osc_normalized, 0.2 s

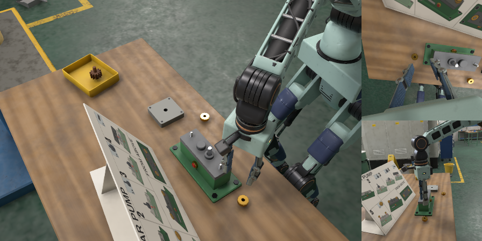R 592 255 119, 0 -1 -100, 49 -87 1, 52. Camera 926 619 840, -29 -60 -75, -89 45 -1

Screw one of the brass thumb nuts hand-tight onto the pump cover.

[-0.028, 0.109, -0.124, -0.005, 0.000, 0.673, 0.28]
